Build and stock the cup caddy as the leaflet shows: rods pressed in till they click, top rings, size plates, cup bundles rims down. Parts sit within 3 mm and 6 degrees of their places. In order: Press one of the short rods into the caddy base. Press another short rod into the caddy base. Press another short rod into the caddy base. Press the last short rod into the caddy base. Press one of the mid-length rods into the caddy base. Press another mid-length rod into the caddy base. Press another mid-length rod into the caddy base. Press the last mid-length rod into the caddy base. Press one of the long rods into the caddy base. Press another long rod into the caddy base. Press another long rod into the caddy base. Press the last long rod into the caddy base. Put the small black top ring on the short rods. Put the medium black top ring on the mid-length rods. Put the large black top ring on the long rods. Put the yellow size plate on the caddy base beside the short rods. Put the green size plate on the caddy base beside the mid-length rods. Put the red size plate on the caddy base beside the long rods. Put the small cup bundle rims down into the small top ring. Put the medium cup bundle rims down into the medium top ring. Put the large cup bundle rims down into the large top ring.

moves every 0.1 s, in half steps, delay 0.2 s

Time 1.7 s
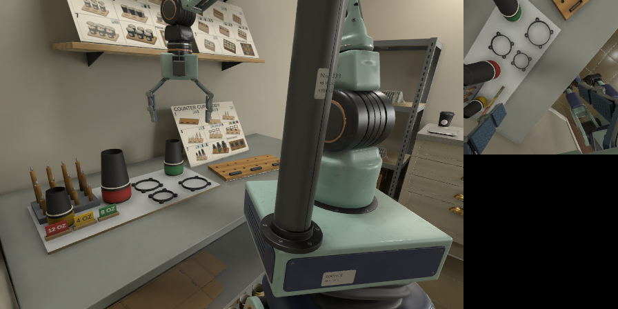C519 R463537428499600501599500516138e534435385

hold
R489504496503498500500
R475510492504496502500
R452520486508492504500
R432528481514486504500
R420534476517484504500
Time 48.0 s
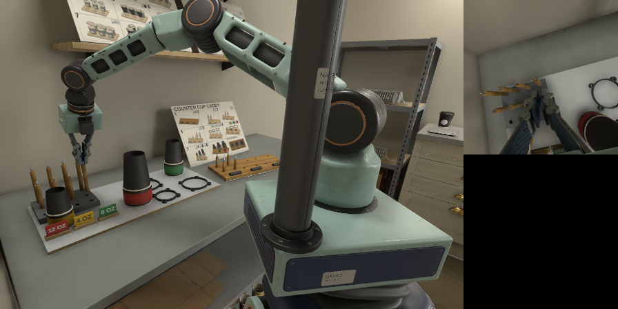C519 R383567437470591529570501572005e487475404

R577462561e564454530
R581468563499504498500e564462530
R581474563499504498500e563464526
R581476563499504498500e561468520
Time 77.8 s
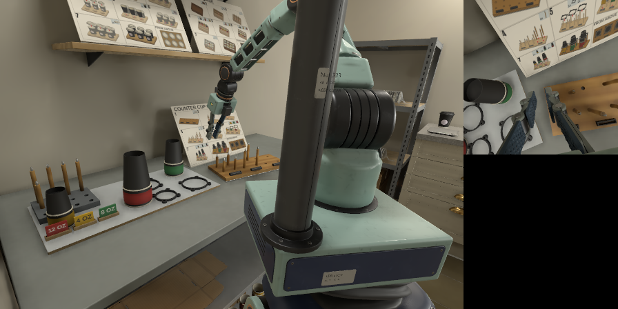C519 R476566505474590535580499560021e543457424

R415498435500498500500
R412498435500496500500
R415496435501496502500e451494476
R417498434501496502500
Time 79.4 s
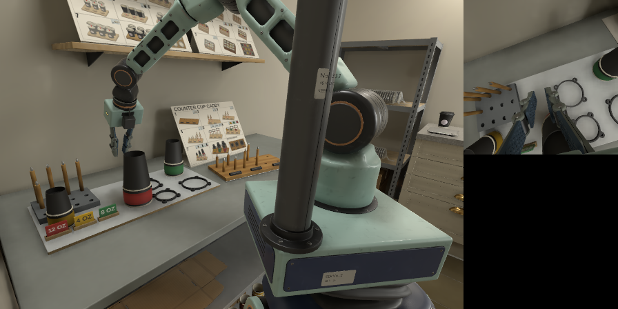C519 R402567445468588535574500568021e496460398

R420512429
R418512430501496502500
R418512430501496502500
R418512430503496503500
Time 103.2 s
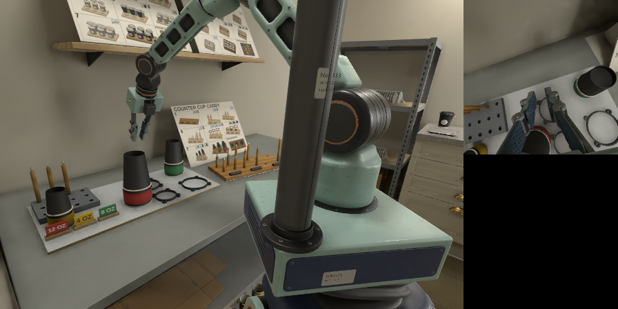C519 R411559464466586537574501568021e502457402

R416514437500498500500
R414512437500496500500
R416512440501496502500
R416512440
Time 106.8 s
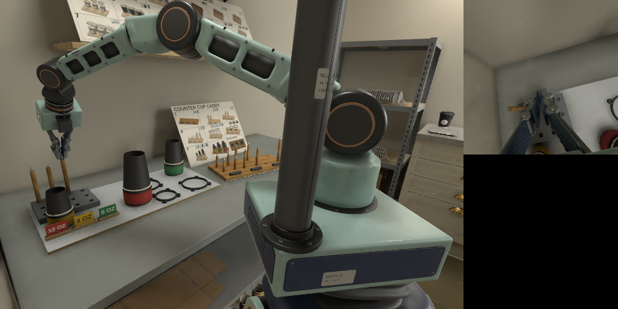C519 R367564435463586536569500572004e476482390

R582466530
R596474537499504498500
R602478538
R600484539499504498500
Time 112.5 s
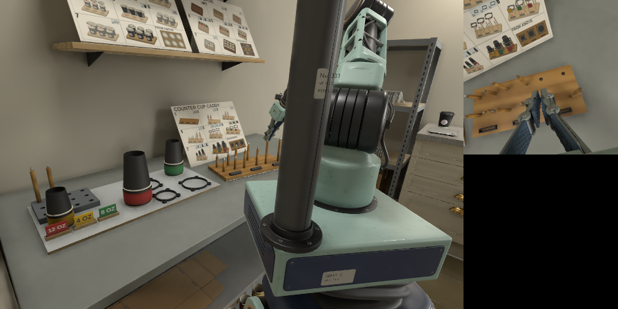C519 R544571530472586543583500555011e582467426

R491494502
R478480505
R456466503
R434456495501498502500
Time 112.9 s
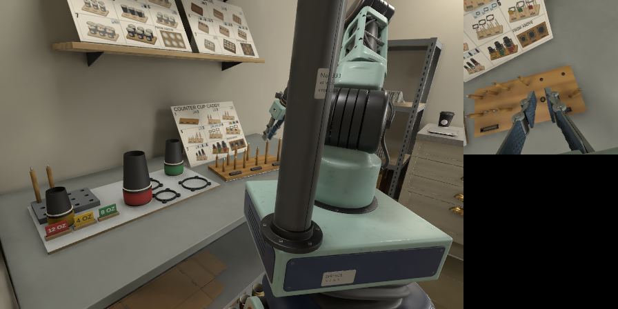C519 R542569530472586543583500555021e581466426

R415454485
R407460476500498500500
R402466470500498500500
R404472466500496500500
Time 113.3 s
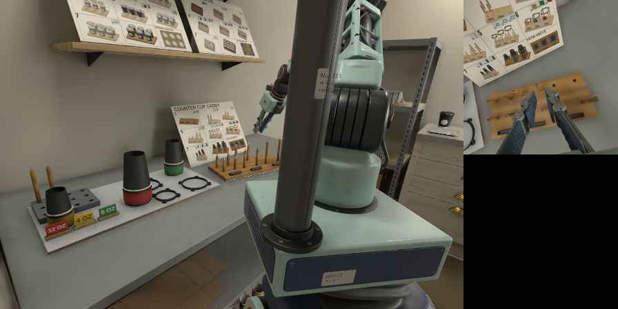C519 R527560528471585543583500556021e571459423

R404476463501496502500
R404480460
R403482458501498502500
R403482456500496500500
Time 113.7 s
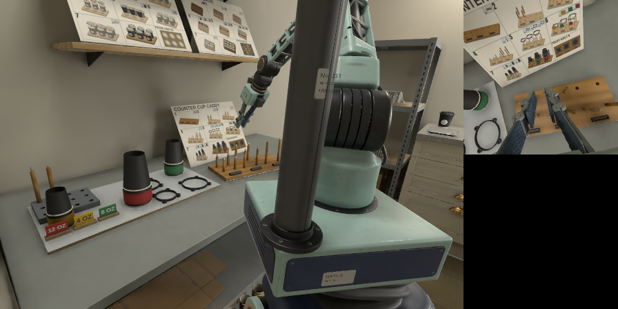C519 R506554520469585543582500558021e559452419

R406484456500496500500
R406486456
R404488453501498502500
R405488452501496502500
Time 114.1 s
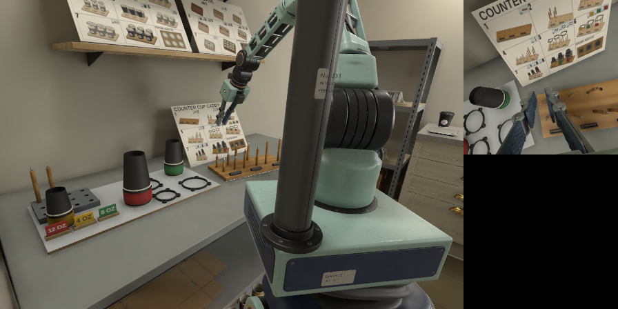C519 R485551510468584543580500560021e547448415

R405488452e453494482
R406492453500498500500
R405494452501496502500
R408496449
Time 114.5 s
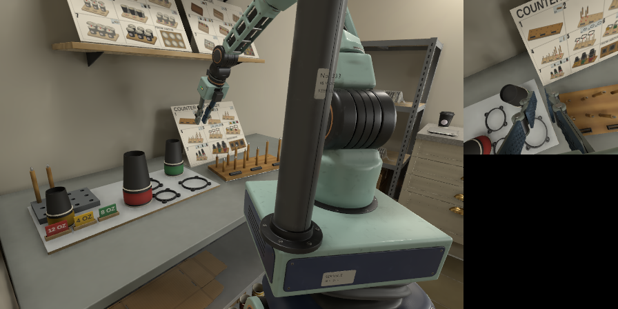C519 R464548499467584543579500561021e535447410

R408498446501496502500
R407500445
R409504443500496500500
R410506442501496502500
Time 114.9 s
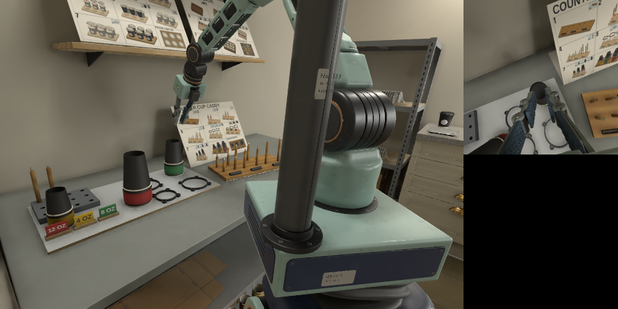C519 R444547488465583543577500563021e524447405

R414510444
R412510441501496502500
R415516438503496500500
R416518437503496500500
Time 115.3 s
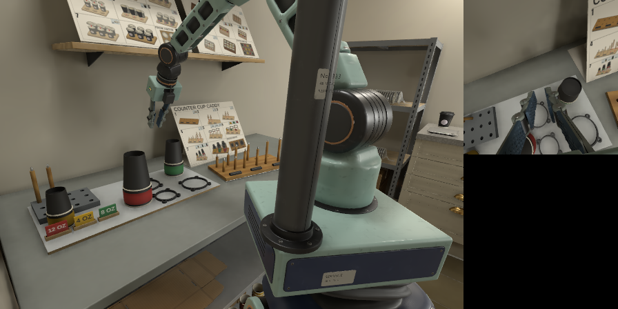C519 R424549475463583542576501565021e512450400

R417520434501496502500
R419520437
R419522434501496502500
R417524431
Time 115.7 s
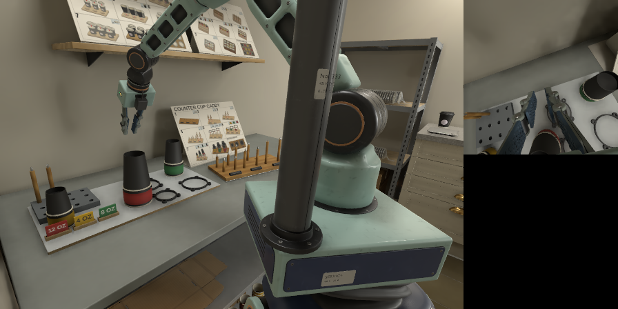C519 R406553461462582542574500567021e499455394

R418524433503496503500
R419524434503496503500
R421522436501496502500
R419522434501496502500
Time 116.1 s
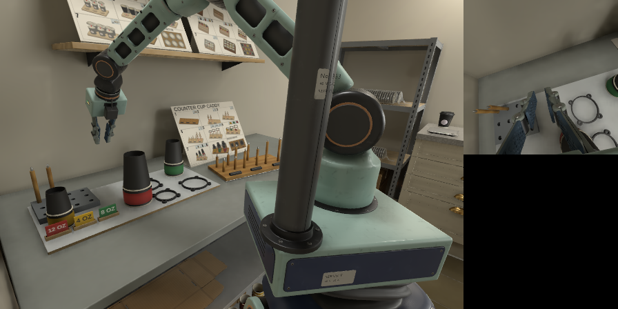C519 R388558446460581542572500569021e488462387

R419522437501496502500
R422520440501496502500
R435516450501496502500
R455510465
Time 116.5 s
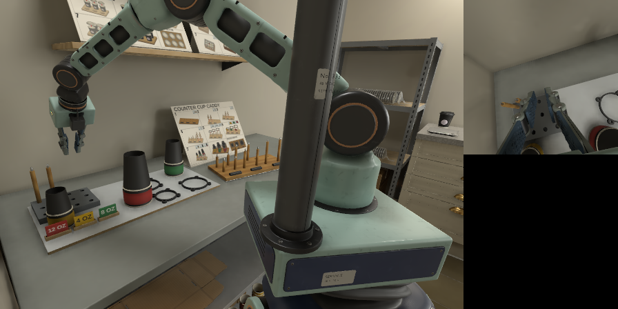C519 R371563432458581541570500571021e477474381

R472504479
R488502492
R499500498501498502500
R501500502
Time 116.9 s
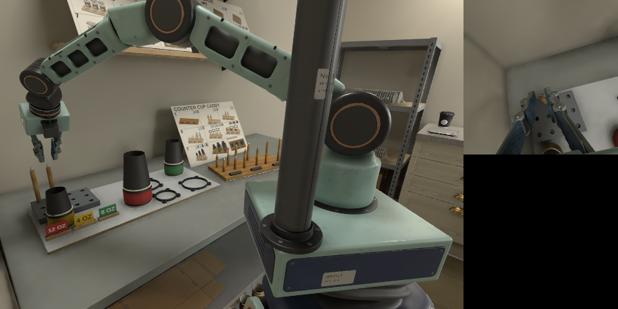C519 R362565425458581541570500572021e473480378

hold
R497508505
R492520509
R491528510
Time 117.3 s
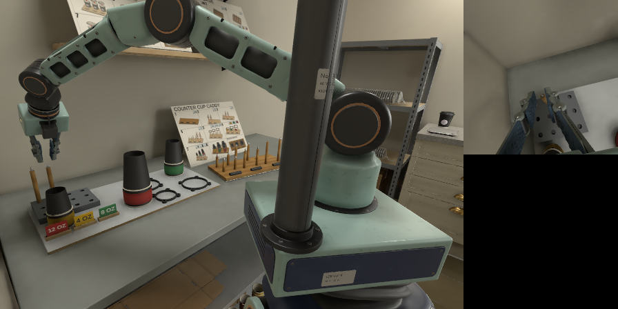C519 R362565425457580541569500572021e473480378

R489528509
R492518506
R497508503
hold
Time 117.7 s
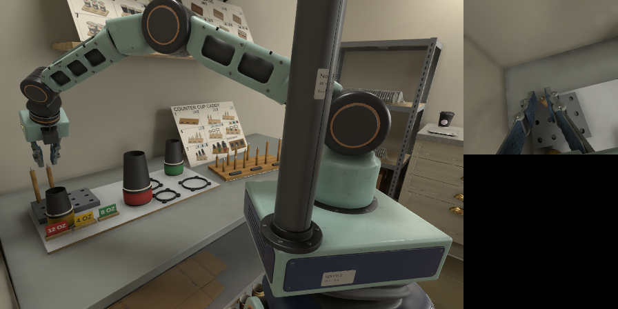C519 R360571427457580541569500572021e471486380

hold
R500500500500500500479
R500500500
hold
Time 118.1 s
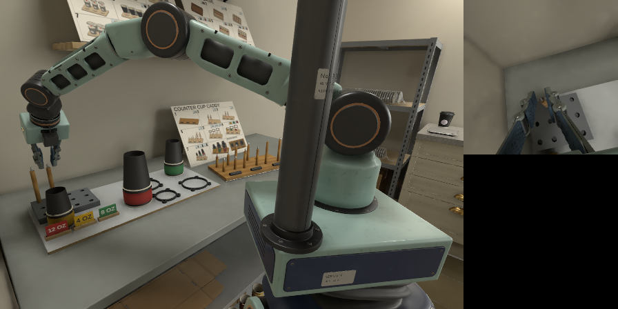C519 R360571427457580541569500572021e471486380

hold
hold
hold
hold
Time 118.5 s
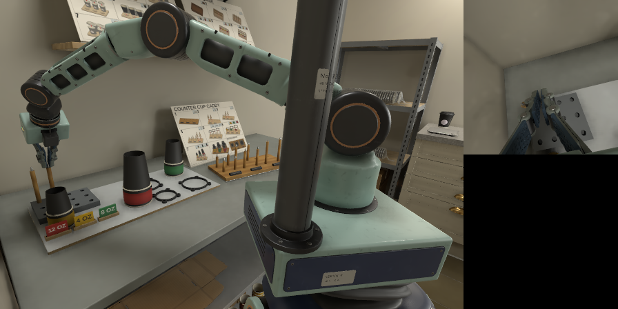C519 R360571427457580541569500572005e471486380

hold
R500478500
R501458502
R509448511
R516452526500502500500
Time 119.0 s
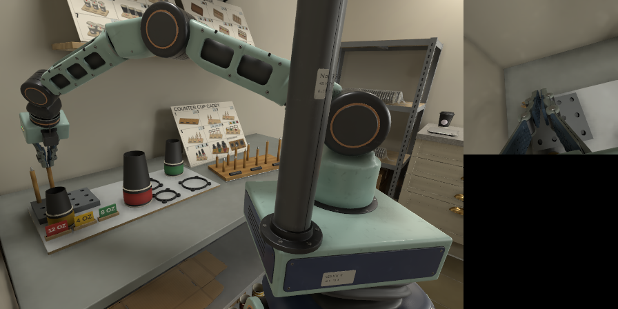C519 R360568427457580541569500572004e472483380

R532456551
R549462571500502500500e537458542
R559468584500504500500
R560472585
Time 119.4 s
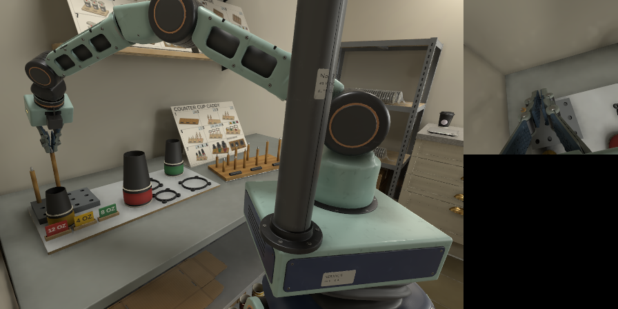C519 R365558435457580542570500572004e477475385

R561476582499504498500
R562478581
R565478584500504500500
R568480584
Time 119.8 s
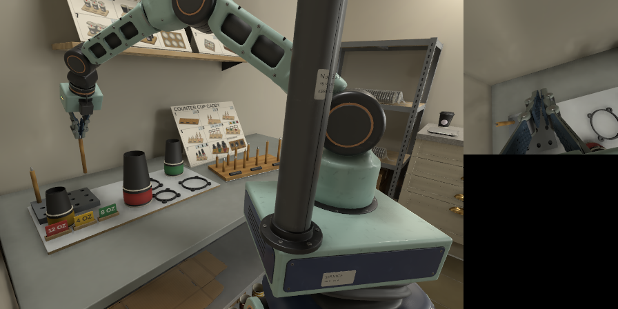C519 R378552453458580543572500570004e486468394

R567484580499502498500
R568484581499504498500
R568484579500504500500
R570484577
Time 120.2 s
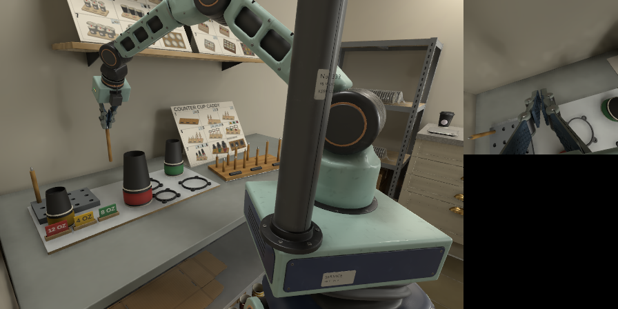C519 R392548472459581543573500568004e495464403

R574486576500502500500
R575488575500504500500
R579488573
R582490567500502500500
